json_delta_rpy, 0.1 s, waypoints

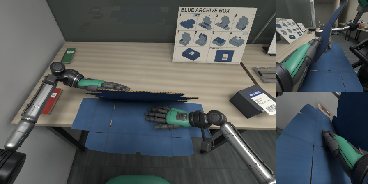R 373 -127 723, 10 23 -97, 31 92 25, 30, tips 55 104 74, 27 144 97, 4 154 101, -18 148 92, -40 123 85. L 413 127 849, -53 -43 -73, -29 90 -32, 30, tips 57 -103 74, 27 -144 96, 4 -153 102, -17 -144 98, -40 -123 85. Base. Head 0 45. Camera 131 0 1292, 62 0 -79, 0 -100 0

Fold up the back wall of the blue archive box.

{"right": {"position": {"x": -3.7, "y": -5.0, "z": -15.2}, "rotation": {"roll": -4.3, "pitch": 2.7, "yaw": 0.3}, "grip": 0.15, "thumb": {"thumb_x": 0.9, "thumb_y": -0.5, "thumb_z": 0.3}, "index": {"index_x": 0.0, "index_y": -4.0, "index_z": 4.0}, "middle": {"middle_x": -1.0, "middle_y": -29.0, "middle_z": 22.0}, "ring": {"ring_x": 0.6, "ring_y": -1.2, "ring_z": 3.2}, "little": {"little_x": 0.1, "little_y": 0.6, "little_z": -0.3}}, "left": {"position": {"x": -21.4, "y": 1.5, "z": -34.5}, "rotation": {"roll": 1.6, "pitch": -7.5, "yaw": -1.1}, "grip": 0.31, "thumb": {"thumb_x": -1.2, "thumb_y": 0.1, "thumb_z": 0.2}, "index": {"index_x": -0.2, "index_y": 0.9, "index_z": 0.9}, "little": {"little_x": 0.0, "little_y": -0.8, "little_z": -0.5}}, "base": {"forward": -0.4, "left": -0.5, "turn_left": 0.0}, "head": {"pan": 0.2, "tilt": -0.1}}
